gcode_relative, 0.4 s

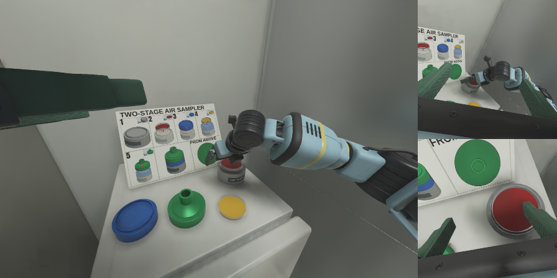R 641 -202 960, 62 5 -78, 10 -100 1, 110. L 409 44 1213, 70 -71 -7, -68 -70 22, 110. Base. Camera 233 -27 1240, 87 -26 -41, -29 -96 0

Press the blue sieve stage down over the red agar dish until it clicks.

T1 G91 G1 X-29.3 Y87.7 Z-0.9 A0.2 B-0.8 C9.5 S110.0
